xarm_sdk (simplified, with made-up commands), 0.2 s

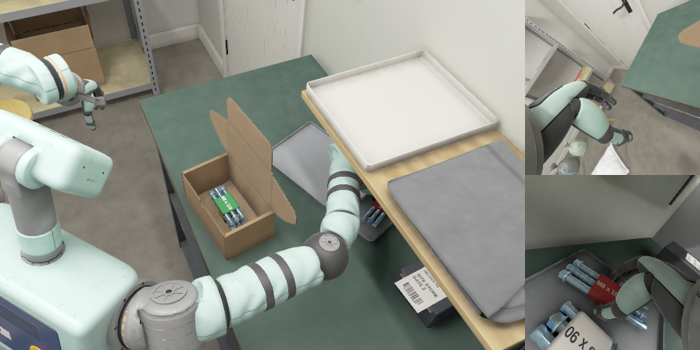R 677 -445 858, 29 -7 -95, -19 -98 1, 49, tips 13 9 105, 18 70 106, 4 70 105. L 390 163 1123, 0 0 -100, -88 -47 0, 50, tips 13 -8 105, 18 -71 106, 4 -70 105. Base. Camera -125 -519 1856, 57 30 -77, 48 -88 1
right.set_servo_cartesian([676.9, -445.5, 858.2, 179.3, -17.5, -10.6])
right.set_gripper_position(514)
right.move_thumb(12.9, 8.6, 104.5)
right.move_index(17.7, 70.1, 105.5)
right.move_middle(3.7, 69.8, 104.8)
left.set_servo_cartesian([389.6, 162.9, 1123.3, 180.0, -0.2, -61.8])
left.set_gripper_position(526)
left.move_thumb(12.7, -7.9, 104.7)
left.move_index(17.8, -70.5, 105.6)
left.move_middle(3.8, -70.2, 104.9)
base.move(0.0, 0.0, 0.0)

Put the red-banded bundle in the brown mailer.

right.set_servo_cartesian([677.3, -445.4, 857.4, 179.5, -17.5, -10.6])
right.set_gripper_position(381)
right.move_thumb(12.9, 17.6, 104.5)
right.move_index(17.7, 62.0, 105.5)
right.move_middle(3.7, 61.8, 105.8)
left.set_servo_cartesian([389.8, 162.7, 1123.3, 180.0, -0.2, -61.8])
left.set_gripper_position(523)
left.move_thumb(12.6, -7.5, 104.7)
left.move_index(17.9, -70.3, 105.6)
left.move_middle(3.8, -70.2, 104.8)
